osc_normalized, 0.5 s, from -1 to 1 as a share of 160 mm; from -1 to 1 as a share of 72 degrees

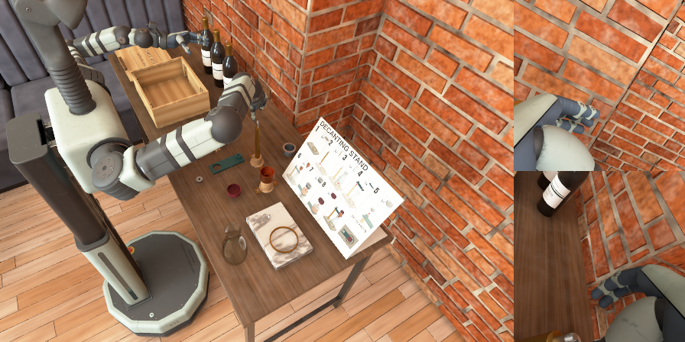R 580 -6 274, 1 -1 -100, 70 71 0, 50, tips 13 8 105, 20 70 105, 5 71 105, -9 33 56. L 485 271 421, 44 -88 -18, -90 -44 -2, 81, tips 13 10 103, 18 -89 104, 3 -89 105, -11 -90 102. Base. Camera 120 -833 1112, 31 54 -78, 88 -48 1

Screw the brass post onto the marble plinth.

[0.018, -0.060, -0.354, 0.002, -0.008, -0.001, -0.24, 0.000, 0.000, 0.000, 0.000, 0.000, 0.000, 0.000, 0.000, 0.000, 0.000, 0.000, 0.000, 0.000, 0.000, 0.000, 0.000, 0.000, 0.000, -1.00, 0.000, 0.000, 0.000, 0.000, 0.000, 0.000, 0.000, 0.000, 0.000, 0.000, 0.000, 0.000, 0.000, 0.000, 0.000]
